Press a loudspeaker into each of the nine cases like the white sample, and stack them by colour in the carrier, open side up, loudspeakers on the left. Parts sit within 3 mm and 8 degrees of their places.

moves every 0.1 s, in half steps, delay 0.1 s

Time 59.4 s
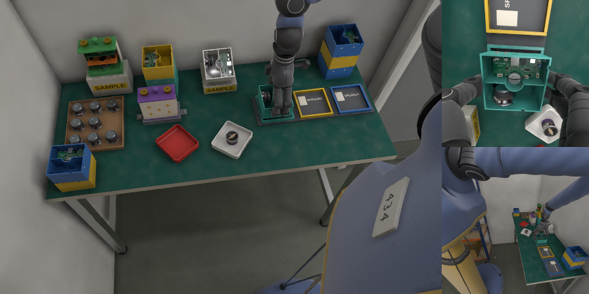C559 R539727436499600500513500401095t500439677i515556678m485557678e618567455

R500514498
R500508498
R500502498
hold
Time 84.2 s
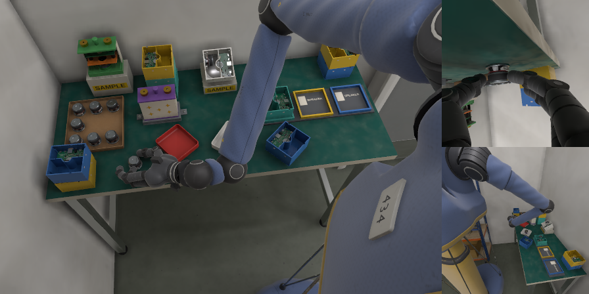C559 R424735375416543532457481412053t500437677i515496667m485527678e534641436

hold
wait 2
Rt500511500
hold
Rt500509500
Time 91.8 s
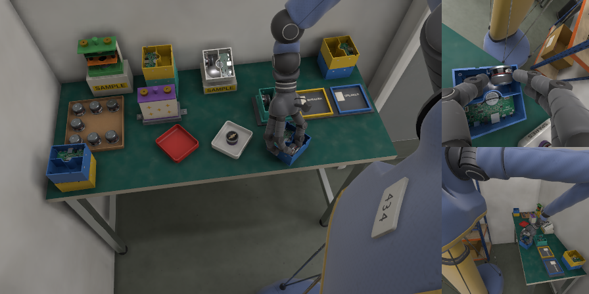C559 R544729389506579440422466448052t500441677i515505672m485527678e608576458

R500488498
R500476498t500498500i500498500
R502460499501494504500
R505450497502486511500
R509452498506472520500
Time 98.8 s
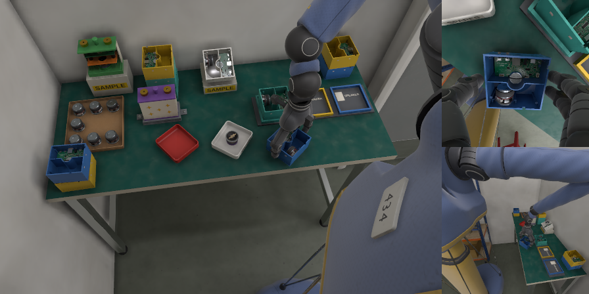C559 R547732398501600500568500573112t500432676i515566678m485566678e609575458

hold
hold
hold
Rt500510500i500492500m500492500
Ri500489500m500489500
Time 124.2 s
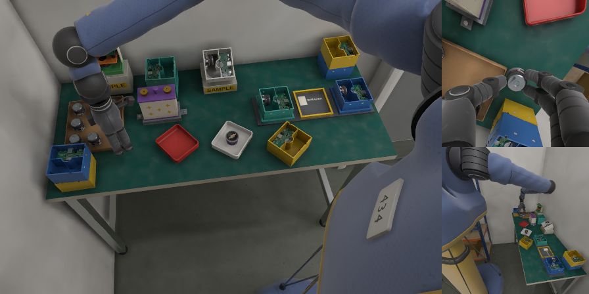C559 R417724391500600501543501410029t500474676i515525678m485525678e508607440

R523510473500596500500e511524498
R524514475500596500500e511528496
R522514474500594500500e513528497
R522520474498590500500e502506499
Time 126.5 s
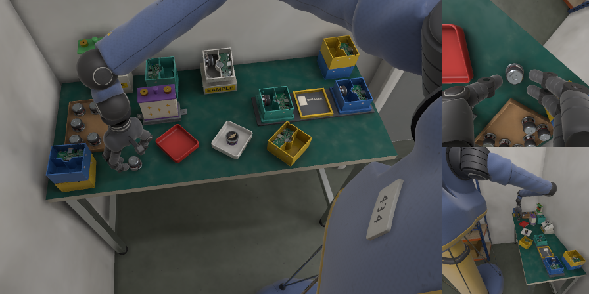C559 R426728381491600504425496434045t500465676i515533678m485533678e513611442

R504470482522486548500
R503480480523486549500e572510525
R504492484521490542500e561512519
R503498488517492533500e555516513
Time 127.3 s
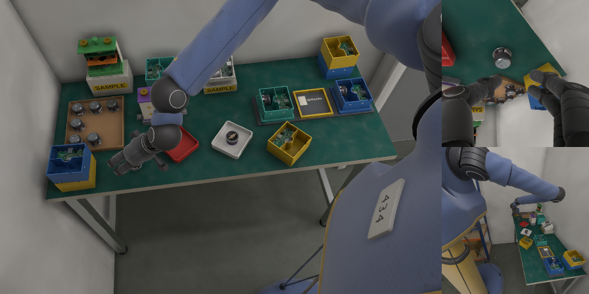C559 R425723377442578523442480421047t500465676i515534678m485534678e536616449

R502506492510496519500
R499506494508496518500
R501506496510496517500
R501506496510496517500
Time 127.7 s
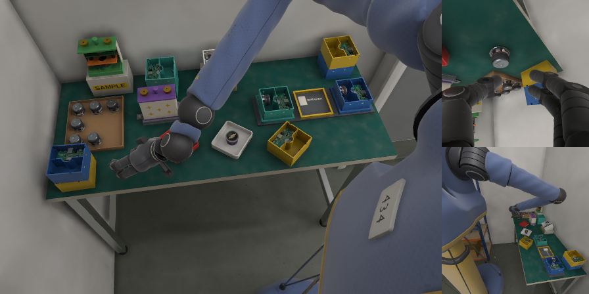C559 R424725376432569526447479418047t500465676i515534678m485534678e540618449

R501508494510496517500e473518485
R499508496512496519500e473536477
R499510494512496519500e476550472
R501512494512498519500e481560467
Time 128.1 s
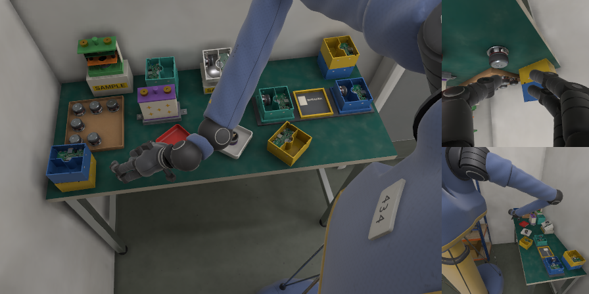C559 R424726375424559528452479415047t500465676i515534678m485534678e535621447

R501512494514498520500e488566464
R499512494514498518500e494562466
R499510494513498515500e499554471
R501506496508500510500
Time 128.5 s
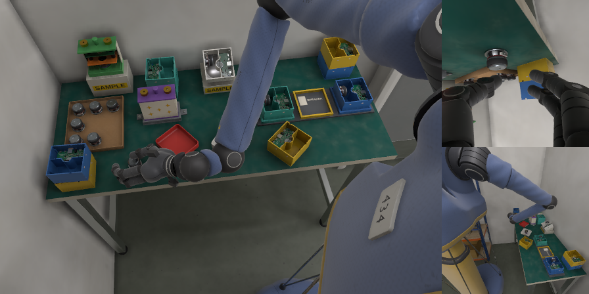C559 R424728375418548531456480412047t500465676i515534678m485534678e532633440

hold
hold
hold
hold
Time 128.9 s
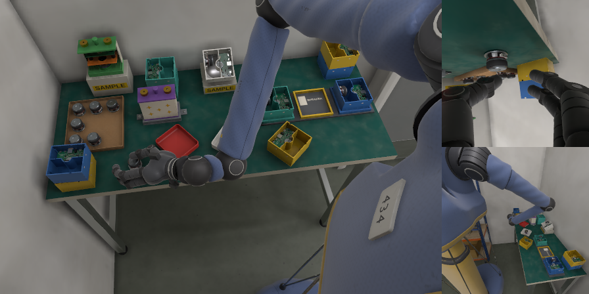C559 R424729374416544532456481412047t500465676i515534678m485534678e532637438

Rt500488500i500495501m500494500
Rt500487501i500490497
Rt500487501i500490498m500494500
Rt500487500i500490497
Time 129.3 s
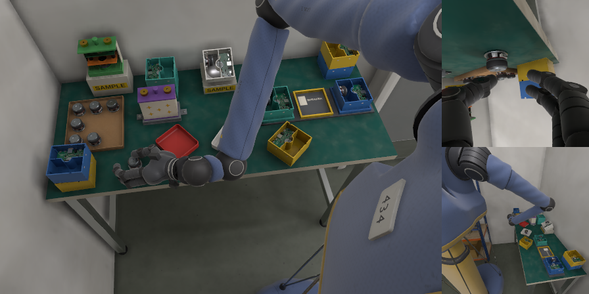C559 R424729374416544532456481412052t500454677i515527677m485529678e532638438

Rt500487500i500490497m500498500
Rt500487499i500490497
Ri500491497
Ri500492498
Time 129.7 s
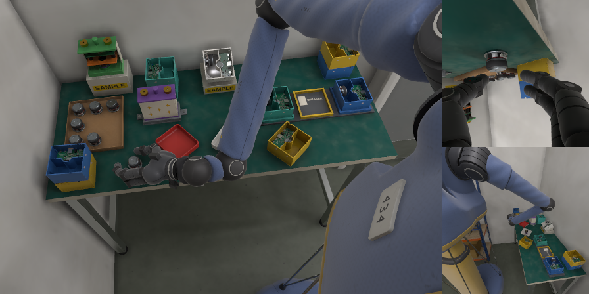C559 R424729374416544532456481412060t500439677i515516673m485527678e532638438

Rt500498500i500493498
Ri500493498
Ri500493498
Ri500493498
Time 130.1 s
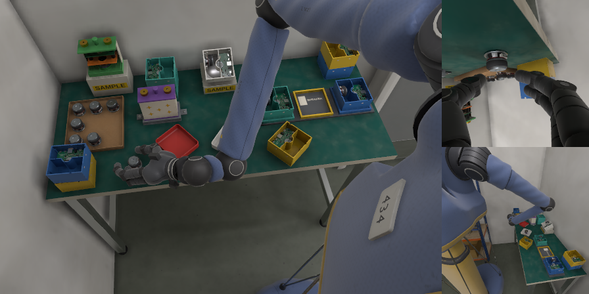C559 R424729374416544532456481412059t500436677i515507671m485527678e532638438

Ri500493498
R501498496500504502500i500493497
R499502496500508502500i500494498
R497510495500512500500
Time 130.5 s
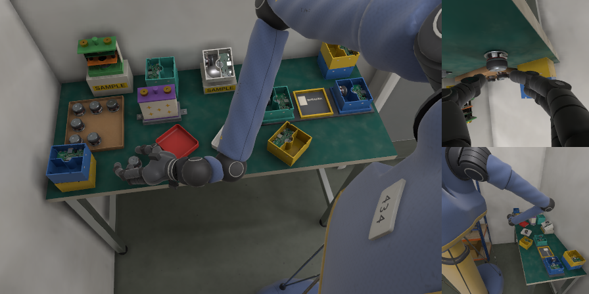C559 R424729374417544533455480413054t500436677i515499668m485527678e532638437

R495514497502514500500e497544470
R499520498502512500500e510544476
R502522499e514532483
R502516499e512516493
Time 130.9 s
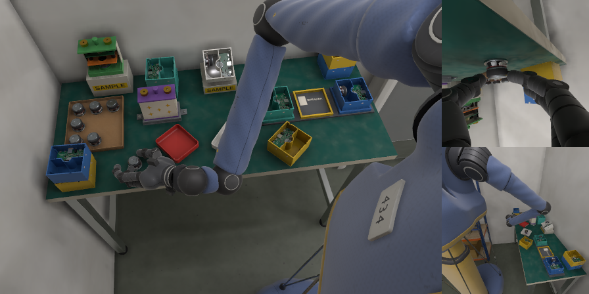C559 R423734375420544540448481417053t500436677i515496667m485527678e531646432

R502510499e506506499
hold
hold
hold
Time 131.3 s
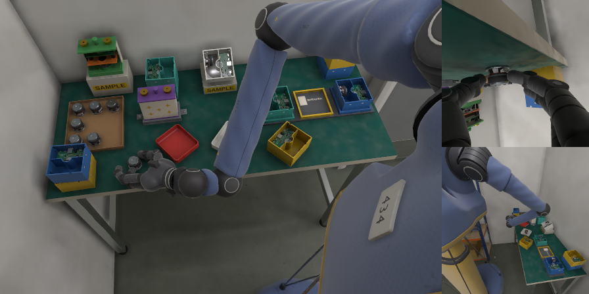C559 R423736375420544541448481417053t500436677i515496667m485527678e532649430

hold
Rt500512500
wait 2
Rt500509499
Rt500511499i500498498
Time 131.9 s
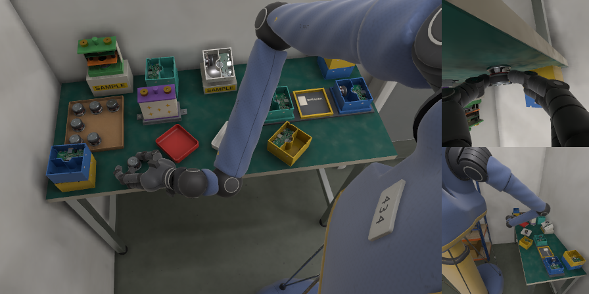C559 R423736375420544541448481417045t500445677i515497668m485527678e532649430

Rt500513499i500496497
Rt500513500i500494496
Rt500510500i500491495
Rt500508500i500491494
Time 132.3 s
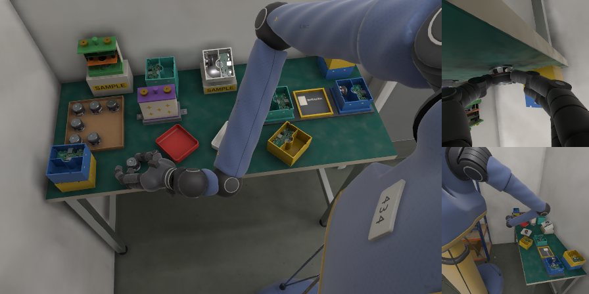C559 R423736375420544541448481417042t500450676i515501670m485527678e532649430

hold
hold
R503490497
R505480497498500500500
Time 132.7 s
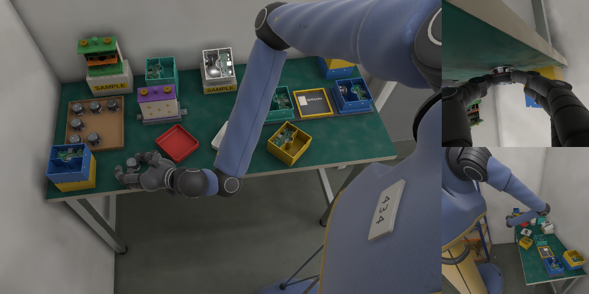C559 R423736375420544540448481417042t500450677i515501669m485527678e532649430

R516468500495500497500
R534460504492500492500
R556456505485498486500e554430560
R572456507479496483500e573404575
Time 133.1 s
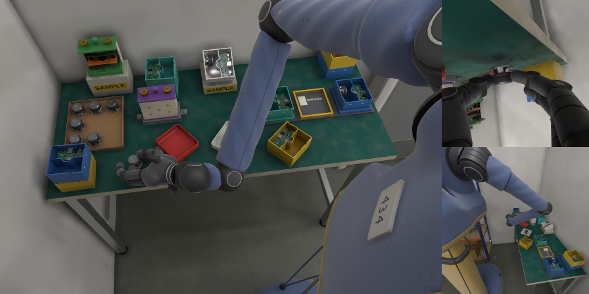C559 R426731375421547539447479418042t500450677i515501669m485527678e536645435

R576464508479496483500e577392576
R573472505479496483500e579396566
R565476503479496483500
R567478503479498483500
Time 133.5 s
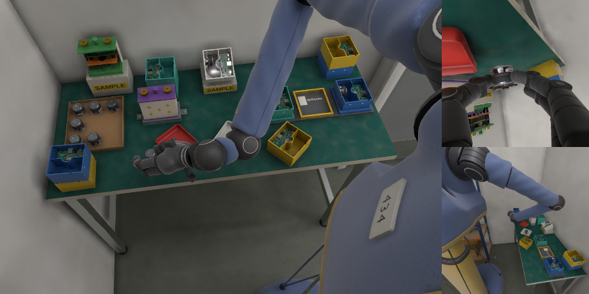C559 R441724377427561530446474420042t500450677i515501669m485527678e549626448

R568478506479498483500
R568480506479496483500
R574482509478496480500
R582482509474496478500e570408525
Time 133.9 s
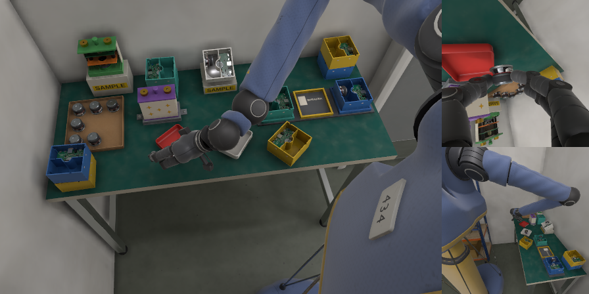C559 R455720378434573520444470423042t500450677i515501669m485527678e566610456

R590480511473496475500
R598480513471496473500
R602482512470496472500
R604482512468496470500
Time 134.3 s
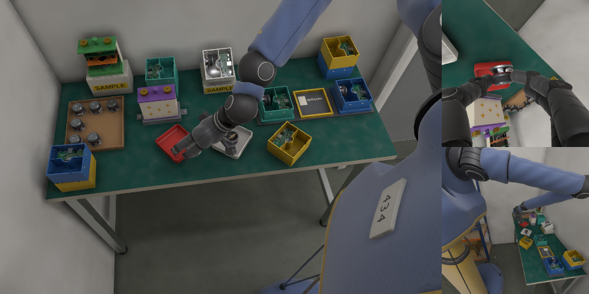C559 R473717381446584504441466427042t500450677i515501669m485527678e581593460

R604484512468498470500
R604488514470498470500
R602490514470496470500
R602492514470496470500
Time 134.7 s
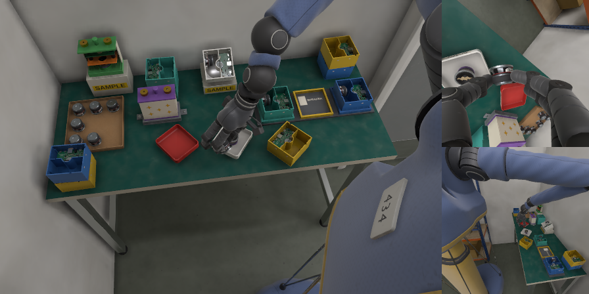C559 R495714383464592484435463434042t500450677i515501669m485527678e599580460

R604494512468496470500
R604496512468496470500
R604498514470498470500
R604502512470498470500
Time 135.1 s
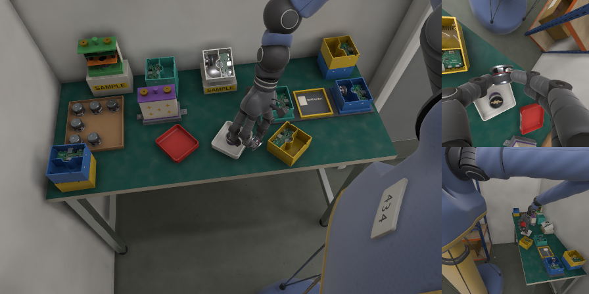C559 R517713386483592463429463440042t500450677i515501669m485527678e611571458

R598506511472496471500
R584512510475496474500
R566518507482498479500
R544522504487498487500
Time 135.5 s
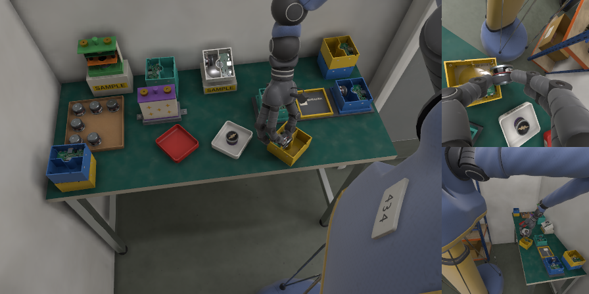C559 R537714389501584446423467446042t500450677i515501669m485527678e615568456

R524522502494498492500
R511516498
R505508497
R502502499
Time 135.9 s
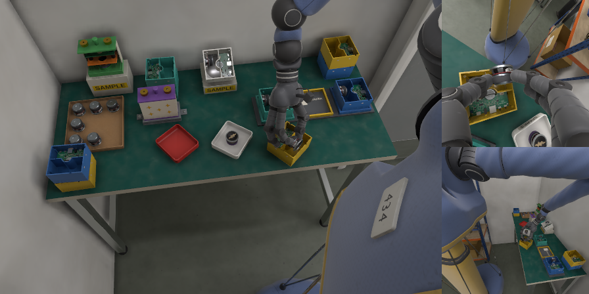C559 R543719389507581441421468447042t500450677i515501669m485527678e613570457

hold
hold
R500500498
R502504499500498500500
R504510499
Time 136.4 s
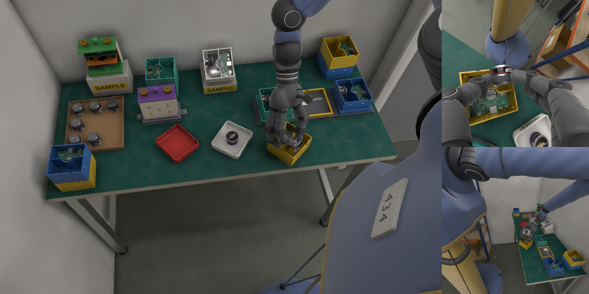C559 R543719389507581442421469447042t500450677i515501669m485527678e613571457

R505516497
R505518495
R506518493
R505516495
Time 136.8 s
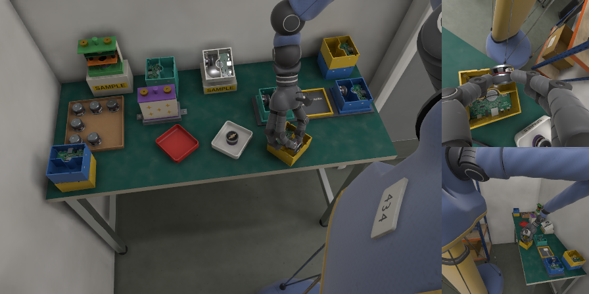C559 R544723389508581441422468446042t500450677i515501669m485527678e611572458

R505516497
R503516497
R501516496
R500512498
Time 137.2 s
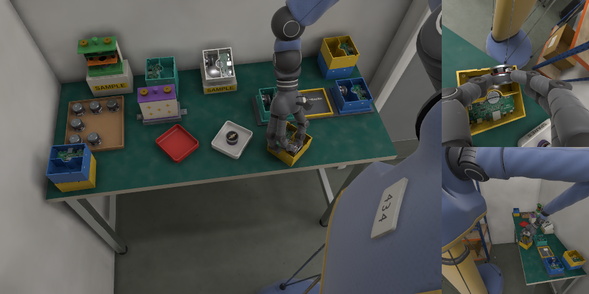C559 R545727389508581441422468446042t500450677i515501669m485527678e609574458

R500506498
hold
hold
R502498499
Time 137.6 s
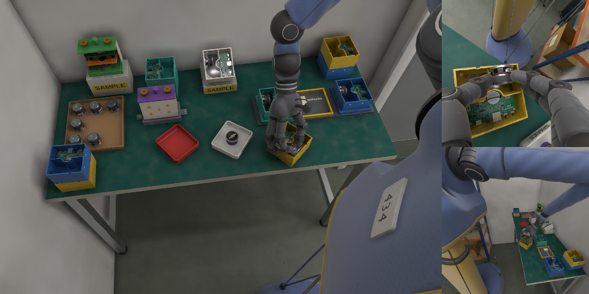C559 R545729389508581441422468446042t500450677i515501669m485527678e607576458

hold
hold
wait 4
Rt500487499i500496500
hold
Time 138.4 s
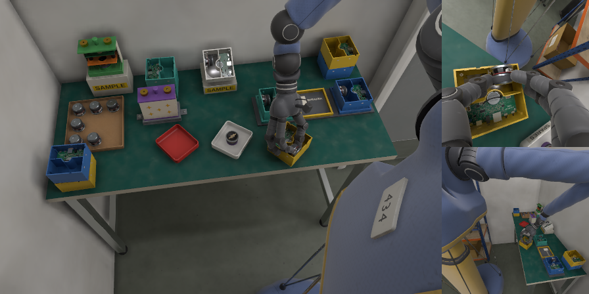C559 R545729389508581441422468446042t500450677i515501669m485527678e608575458

Rt500487499i500495500
Rt500492500i500496500
R502500499t500499500i500497500
Rt500502501i500499501
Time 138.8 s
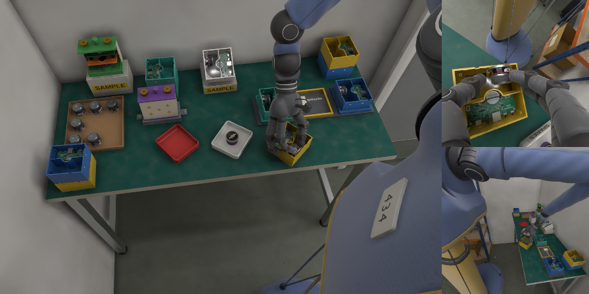C559 R545729389508581441422468446054t500436676i515498670m485527678e608575458

Rt500505501i500501500
Ri500502500
Rt500501500i500502499
Rt500499500i500502499
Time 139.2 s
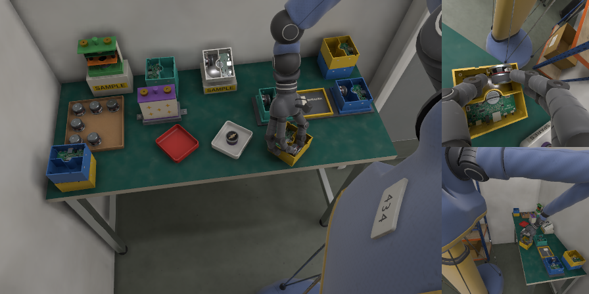C559 R545729389508581441422469446052t500439677i515501671m485527678e607576458

hold
Ri500500499
R501496496i500498500
R501486496
R500474498500498500500
R502460499501494504500
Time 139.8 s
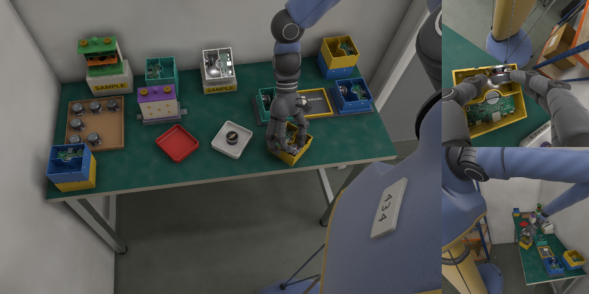C559 R545728389508581441422469446053t500438677i515500670m485527678e608575458

R502452499502488511500
R508454500504472519500
R510462502505456530500
R513476505509440539500e531486491
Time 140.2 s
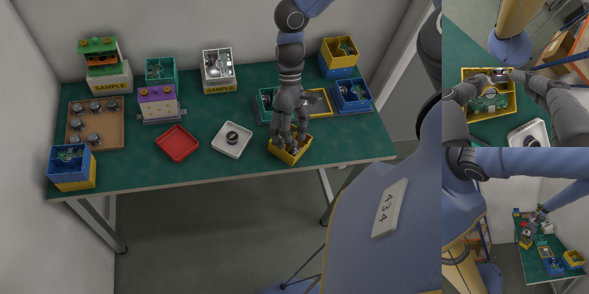C559 R546719390508583444434462435053t500438677i515500670m485527678e613570457

R517488508510428544500e532490493
R517494506511418548500
R517498506512418546500
R518498504513418542500
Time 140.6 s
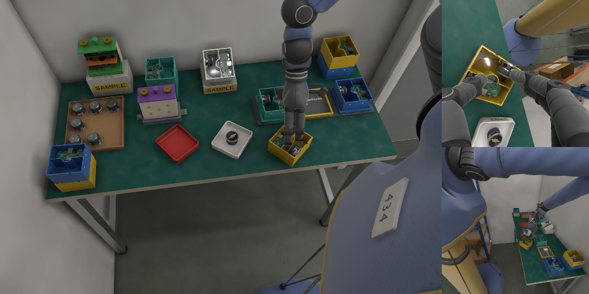C559 R549717392507588454490455411053t500438677i515500670m485527678e619567455

R517496508513416540500
R517496508514416536500
R519498507515414534500
R519498505515414532500e516490492
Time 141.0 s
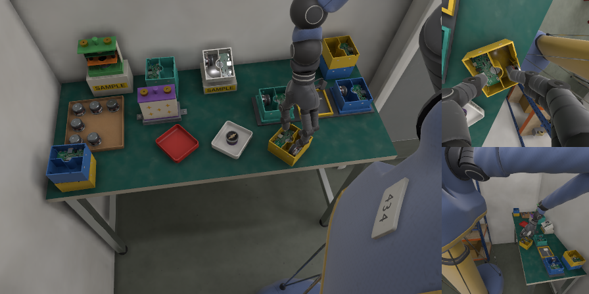C559 R552717394505594466554469422053t500438677i515500670m485527678e622563454

R519496507514412528500e520490492
R517496506514412526500e518492492
R517498508515412522500
R517498506516410520500
